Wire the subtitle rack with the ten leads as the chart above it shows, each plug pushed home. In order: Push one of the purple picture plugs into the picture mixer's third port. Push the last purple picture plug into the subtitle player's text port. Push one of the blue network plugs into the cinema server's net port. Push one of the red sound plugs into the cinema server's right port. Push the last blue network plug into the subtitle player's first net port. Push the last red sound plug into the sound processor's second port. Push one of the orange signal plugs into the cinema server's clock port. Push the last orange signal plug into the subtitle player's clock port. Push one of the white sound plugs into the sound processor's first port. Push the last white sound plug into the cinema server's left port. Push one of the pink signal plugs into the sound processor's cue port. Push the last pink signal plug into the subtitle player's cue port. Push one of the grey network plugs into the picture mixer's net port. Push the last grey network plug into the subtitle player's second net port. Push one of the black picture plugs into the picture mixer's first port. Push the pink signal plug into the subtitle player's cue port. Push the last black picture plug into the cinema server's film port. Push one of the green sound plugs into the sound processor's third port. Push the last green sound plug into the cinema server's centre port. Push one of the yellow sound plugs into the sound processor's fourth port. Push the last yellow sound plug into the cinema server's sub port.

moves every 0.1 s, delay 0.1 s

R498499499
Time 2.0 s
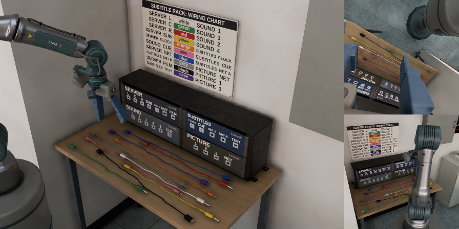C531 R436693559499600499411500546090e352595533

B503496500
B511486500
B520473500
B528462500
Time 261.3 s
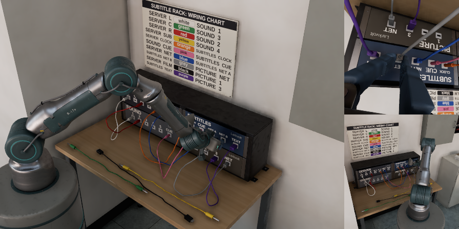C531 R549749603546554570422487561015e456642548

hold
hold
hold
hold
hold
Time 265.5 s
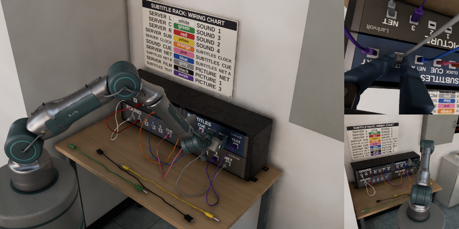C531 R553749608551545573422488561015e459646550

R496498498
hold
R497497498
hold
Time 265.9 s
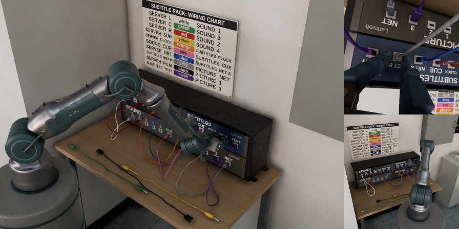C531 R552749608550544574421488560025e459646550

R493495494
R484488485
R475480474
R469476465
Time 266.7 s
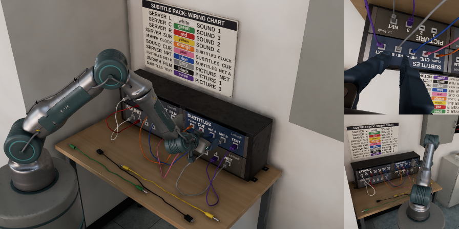C531 R538739591557546569427488568026e448629542

R488505473497518503500
R488508472497519504500
R489509472497519504500
R490511473497519504500
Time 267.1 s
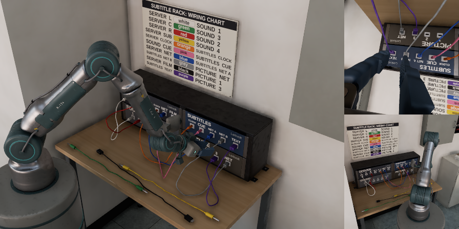C531 R534742580570551550448488584030e443624543

R490512474498519503500
R489512474498519503500
R489512473498519504500
R490512474498519504500
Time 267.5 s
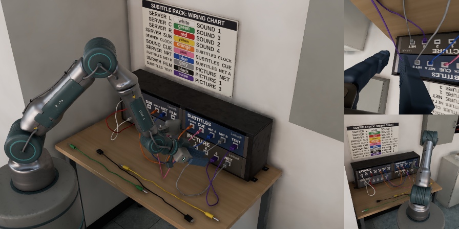C531 R530747569578556529472489595030e442623545

R490513474499520504500
R490514474499520504500
R489514474499519504500
R489514475499519505500
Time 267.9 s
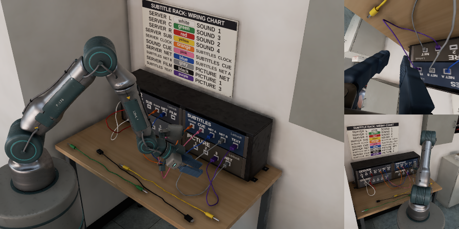C531 R527753559579561507499490599030e442624549

R489514475500519505500
R490514476500519504500
R489515476500519504500
R489516476500520504500
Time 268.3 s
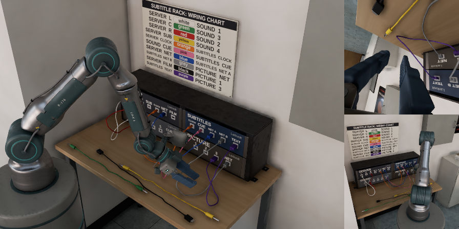C531 R523759549574566487525490596030e444627551

R489517476501520504500
R490517477501519504500
R490519479501519504500
R491520482502519504500
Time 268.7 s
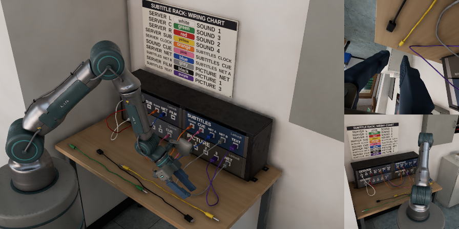C531 R519767539564570469551492586030e448631553

R492520487502517503500
R494516492502514503500
R496510496501510502500
R498503499
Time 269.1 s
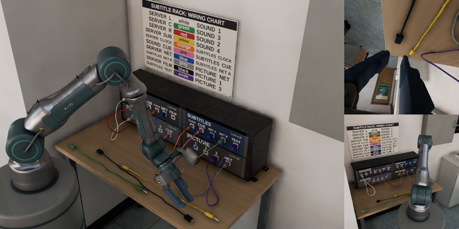C531 R516775535552574458569492572030e451637555

hold
hold
hold
hold
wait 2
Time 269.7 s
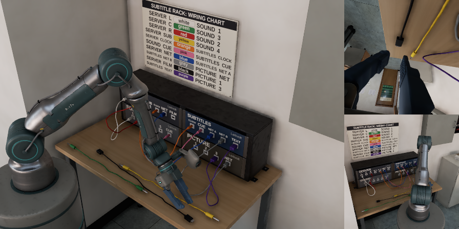C531 R516775535551574457570493571030e452637555

hold
R501504497497501496500
R503511496493502493500
R503517496491503491500
R502517497490503490500
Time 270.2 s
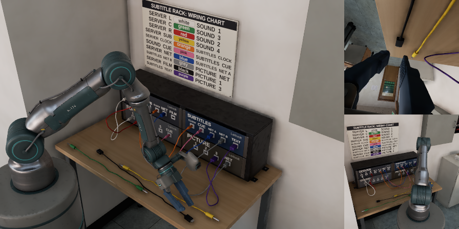C531 R517779533555567450572492569030e456644559

R501516497490503491500
R500515498491502492500
R499515499495501495500
R498515499
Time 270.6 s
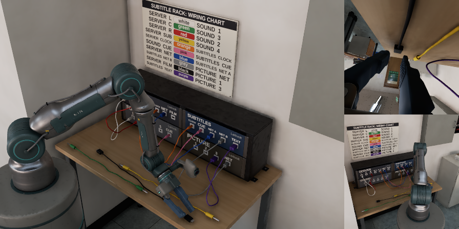C531 R518786533560555442573493568030e461657565

R499510499
R499506499
hold
R499501500500500500482
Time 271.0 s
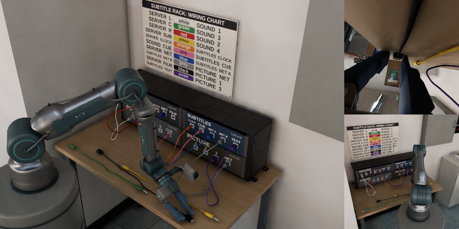C531 R518789532560554441573493568030e462660565

hold
hold
hold
hold
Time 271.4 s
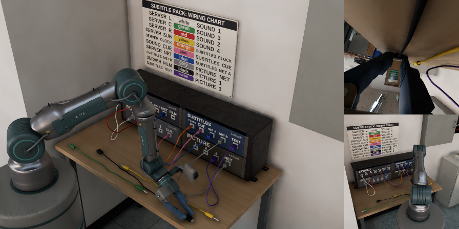C531 R518789532560554441573493568020e462661566

hold
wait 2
R500493502501493500500
R500485504501486499500
R496475506501481499500
